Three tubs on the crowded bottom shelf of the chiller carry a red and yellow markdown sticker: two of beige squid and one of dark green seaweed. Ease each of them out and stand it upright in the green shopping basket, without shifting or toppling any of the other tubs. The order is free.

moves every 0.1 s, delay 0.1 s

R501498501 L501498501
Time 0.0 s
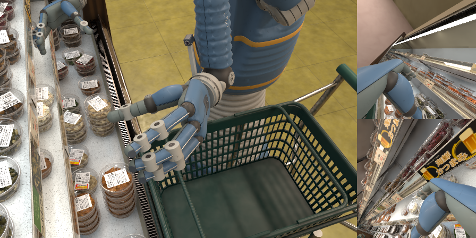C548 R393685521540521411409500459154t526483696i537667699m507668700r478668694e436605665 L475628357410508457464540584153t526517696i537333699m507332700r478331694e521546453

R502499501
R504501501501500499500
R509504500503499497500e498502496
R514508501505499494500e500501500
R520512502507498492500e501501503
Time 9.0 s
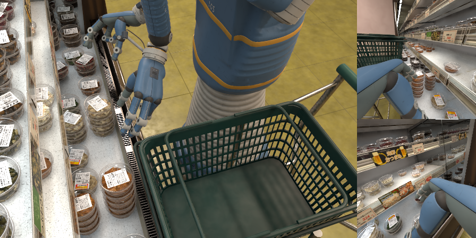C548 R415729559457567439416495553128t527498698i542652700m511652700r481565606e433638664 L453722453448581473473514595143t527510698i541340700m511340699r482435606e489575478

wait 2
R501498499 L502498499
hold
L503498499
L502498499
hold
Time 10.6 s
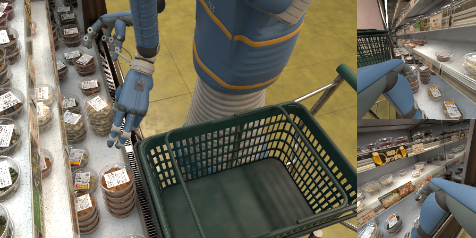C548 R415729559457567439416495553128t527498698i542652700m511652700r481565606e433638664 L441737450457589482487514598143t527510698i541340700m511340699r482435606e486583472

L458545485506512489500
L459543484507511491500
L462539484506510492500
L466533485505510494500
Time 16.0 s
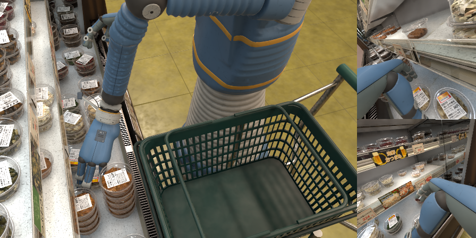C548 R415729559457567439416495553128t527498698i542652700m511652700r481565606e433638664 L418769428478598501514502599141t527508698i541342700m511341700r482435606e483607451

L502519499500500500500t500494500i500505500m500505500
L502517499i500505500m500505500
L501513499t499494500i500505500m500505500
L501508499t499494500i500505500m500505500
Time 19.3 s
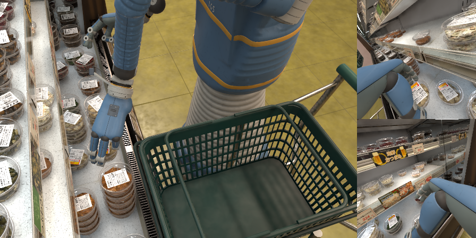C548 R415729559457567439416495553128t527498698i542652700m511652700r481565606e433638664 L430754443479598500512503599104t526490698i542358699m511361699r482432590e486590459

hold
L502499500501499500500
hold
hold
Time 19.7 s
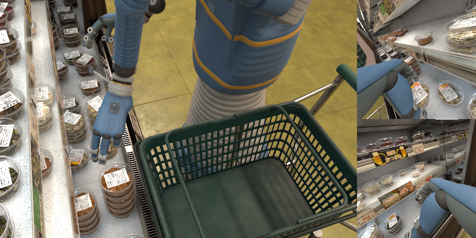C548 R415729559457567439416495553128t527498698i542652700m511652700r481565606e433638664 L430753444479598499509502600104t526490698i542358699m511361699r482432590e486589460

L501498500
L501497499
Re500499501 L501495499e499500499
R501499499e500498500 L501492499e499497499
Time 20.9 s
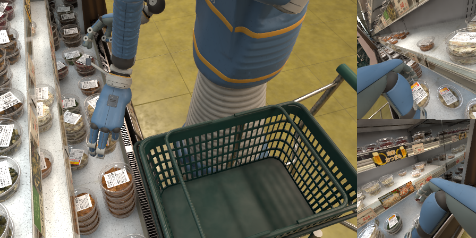C548 R415729559457566439416495553128t527498698i542652700m511652700r481565606e433635661 L430743444478598500508502600104t526490698i542358699m511361699r482432590e486580459

Re500489492 L502472500e499478499
Re500489492 L502472499e499477499
Re500488492 L502471499e499477499
Re501488492 L501470499e499476499
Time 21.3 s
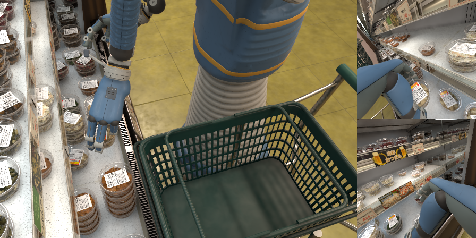C548 R415729559457566439416495553128t527498698i542652700m511652700r481565606e433632659 L430734444478598500508502600104t526490698i542358699m511361699r482432590e486571459

Re501488492 L501470500e499476499
Re501488492 L501471500e499476499
Re501488492 L502472500e499477499
Re501488492 L502473499e499478499
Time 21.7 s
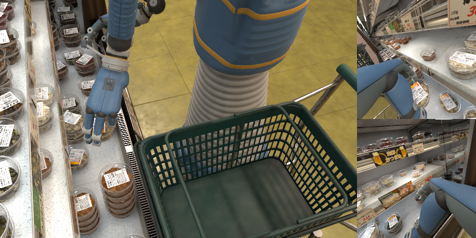C548 R415729559457566439416495553128t527498698i542652700m511652700r481565606e433628656 L430724444478598500508502600104t526490698i542358699m511361699r482432590e486561459

Re501488492 L502474499e498479499
Re502488492 L501475499e498481499
Re501488492 L501477500e497483499
Re502490493 L501479500e498485499
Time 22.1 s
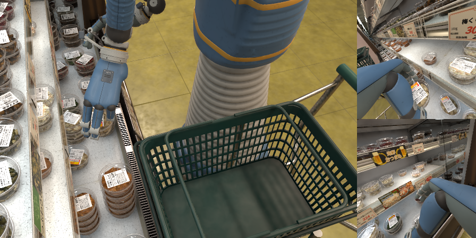C548 R415729559457566439416495553128t527498698i542652700m511652700r481565606e434625654 L430715444479598500508502600104t526490698i542358699m511361699r482432590e486553459

Re501491494 L502482500e498488499
R501497500e501492496 L502484499e499490499
Re501493497 L502487499e499493499
R502497499 L502490499
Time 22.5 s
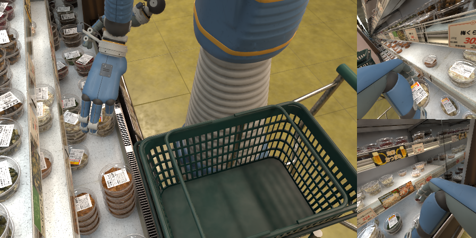C548 R415729559457566439416495553128t527498698i542652700m511652700r481565606e435622652 L430710444479598500508502600104t526490698i542358699m511361699r482432590e486547459

R502497499 L501493500
hold
hold
hold
L506491496500500499500
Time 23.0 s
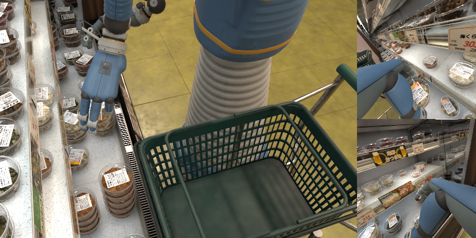C548 R415729559457567439416495553128t527498698i542652700m511652700r481565606e435621651 L430708444479598500508502600104t526490698i542358699m511361699r482432590e486545460

L512483491501500498500
L519471484501500497500t501492501i501505501m499504500r500499500
L525462479502499497500
L530455475501498497500
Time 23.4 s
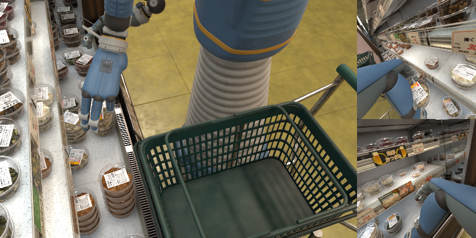C548 R415729559457567439416495553128t527498698i542652700m511652700r481565606e435621651 L433704442480598500508501600105t526490698i542358700m511361700r482431590e489540457

L533449473501496498500
L534447471500496499500
L535446470500495499500
L536446470500496499500
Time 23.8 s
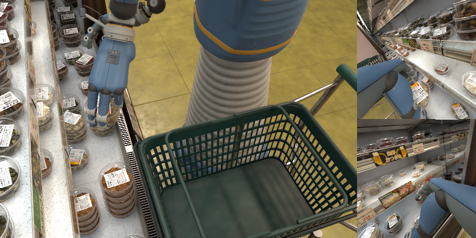C548 R415729559457567439416495553128t527498698i542652700m511652700r481565606e435621651 L442690435482598501506500600105t526490698i543358700m510361700r482431590e500524451

L536446470500496499500
L536447469500496499500
L536449467500495499500
L538451465499494499500
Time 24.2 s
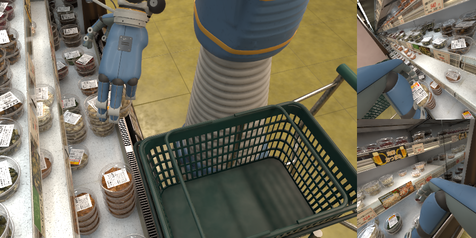C548 R415729559457566439416495553128t527498698i542652700m511652700r481565606e435621651 L455670423482598501501499600105t526490698i543358700m510361700r482431590e517508445

L539454463499492499500
L542460460499489499500
L544467456500485499500
L546476453500483499500
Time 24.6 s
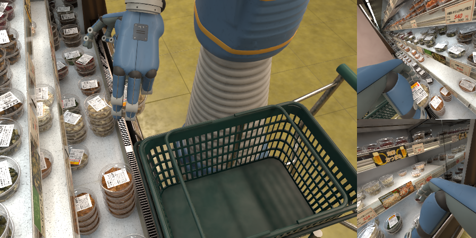C548 R416729559457566439416495553128t527498698i542652700m511652700r481565606e435621651 L467655411482598499493499600105t526490698i543358700m510361700r482431590e537497440

R500499499 L548483452500483499500
R496504494 L550490452499484498500
R492510488500501499500 L552494453499485498500
R485518479499501498500 L554497455499488498500e519500485
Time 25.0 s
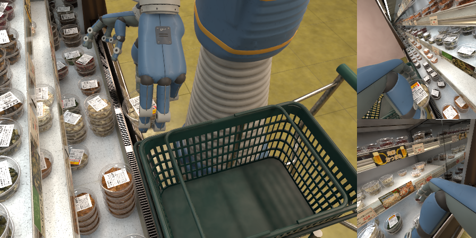C548 R415729558457567439416495553128t527498698i542652700m511652700r481565606e435621651 L483648394483598497474498597105t526490698i543358700m510361700r482431590e551493434

R479525472499502498500 L555499457498492499500e523500485
R474532464498502498500 L558502460
R471536460498503497500 L560504464498500500500i499505500m501503500
R469538458498503497500 L562507466498504500500e528500491
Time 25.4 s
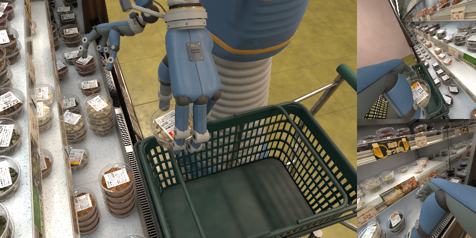C548 R408738549458566438416497555128t527498698i542652700m511652700r481565606e435626642 L501649379483599496464498593105t526490698i543358700m510361700r482431590e563492428

R469537458499503497500 L562510470498507499500e513497501
R472535461499503497500 L559512474498509499500e501497505
R475531466499503497500 L552511480498509498500e498499502
R480523474 L541508486498507498500e496502498
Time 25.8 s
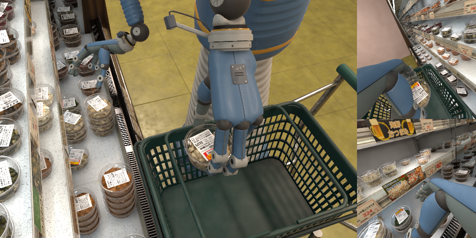C548 R397752534458566438418502557128t527498698i542652700m511652700r481565606e437634628 L521653368482598497472497596105t526490698i542358700m511361700r482431590e574492426

R486516482499502498500 L530505490498504498500e492503497
R493508490 L518502495498502499500e487503499
hold
R500499501 L504498501
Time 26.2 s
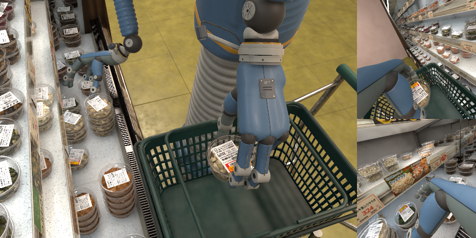C548 R391759526458566438420505559128t527498698i542652700m511652700r481565606e440639620 L532656363482598498480498598105t526490698i542358700m511361700r482431590e577492425

hold
hold
hold
hold
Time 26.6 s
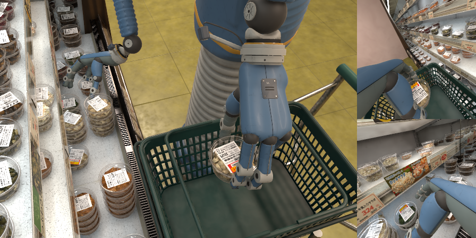C548 R391759526458566438420505559128t527498698i542652700m511652700r481565606e440639620 L533656363482598497480499598105t526490698i542358700m511361700r482431590e576492426

hold
R500499503 L501497503
hold
hold
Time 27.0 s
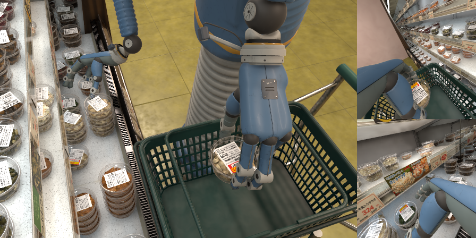C548 R391759526458566438420505559128t527498698i542652700m511652700r481565606e440639620 L533656363483598497480499598105t526490698i542358700m511361700r482431590e576492426

hold
L501497501
hold
hold
L501506501500498500500e478507495
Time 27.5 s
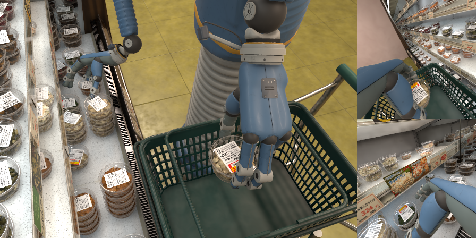C548 R391759526458566438420505559128t527498698i542652700m511652700r481565606e440639620 L533656363483598497480499598105t526490698i542358700m511361700r482431590e575491426

L502516499500495500500e466513489
R500498501 L502530498500491499500e460525476
L503542496500488499500e463536465
L505553496500487499500t502492500i499505500e467546455
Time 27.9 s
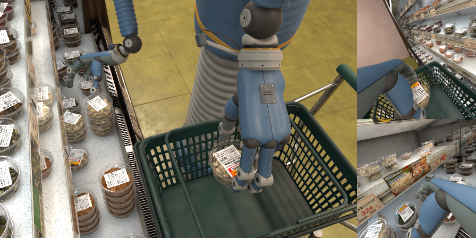C548 R391759526458566438420505560128t527498698i542652700m511652700r481565606e440639620 L533661362483598496475499597105t526490698i542358700m511361700r482431590e568494423

L507559498500489500500e472554450
L509562503501495500500e484559448
R500499501 L511562508501502500500e498561448
R495503499501501501500 L513557514500510501500
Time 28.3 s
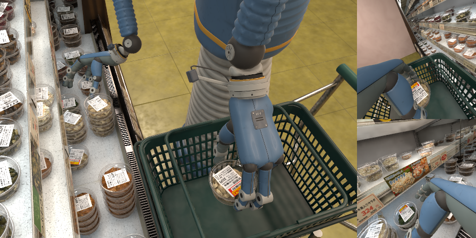C548 R391759526458566438420505560128t527498698i542652700m511652700r481565606e439639620 L534681361485599495462499593105t527490698i542358700m511361700r482431590e559511408

R489507495 L513551518499516502500
R482512488502502502500 L513545518499518502500
R478515484 L511541516499517502500
R479515482500500500500 L509537510499512502500
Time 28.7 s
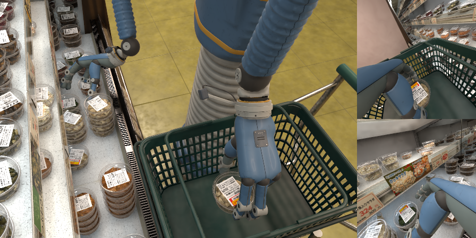C548 R387761524456566439420503560128t527498698i542652700m511652700r481565606e441641617 L539700365484599497477500597105t527490698i542358700m511361700r482431590e565531392

R483513483 L507533505e515542479
R488510487499499499500 L506527502500502501500e511535484
R492506489499499499500 L505521502t499492500
R495503495 L504511501
